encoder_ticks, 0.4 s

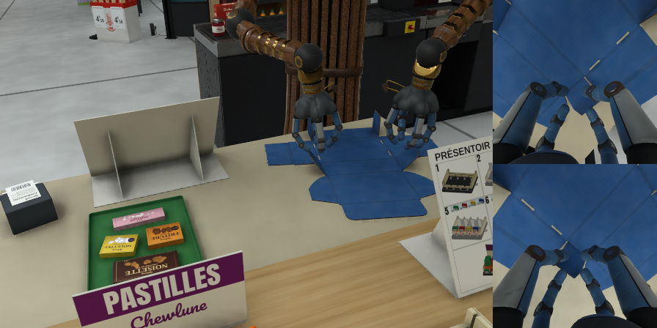R joints 9 60 -71 60 61 -85 32, 778 52 91, -3 13 -99, 97 24 0, 40, tips 0 -30 179, 30 0 179, 0 29 179, -38 -1 182. L joints 50 87 -119 89 93 -54 52, 710 317 89, 3 -14 -99, -97 -25 0, 40, tips 0 30 179, 30 0 179, 0 -29 179, -50 0 185. Torso joints 438. Base. Camera 2055 140 735, -84 -22 -49, -23 97 -5
2149,2725,1241,2736,2743,1079,2412,40,0,-30,179,30,0,179,0,29,179,-38,-1,182,2614,3041,693,3061,3107,1430,2641,40,0,30,179,30,0,179,0,-29,179,-50,0,185,438,0,0,2048

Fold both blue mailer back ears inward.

2148,2721,1245,2731,2749,1087,2404,40,0,-30,179,30,0,178,0,30,178,-21,2,175,2616,3035,696,3056,3111,1436,2630,39,0,30,179,29,0,179,0,-30,179,-21,-4,176,437,0,0,2049
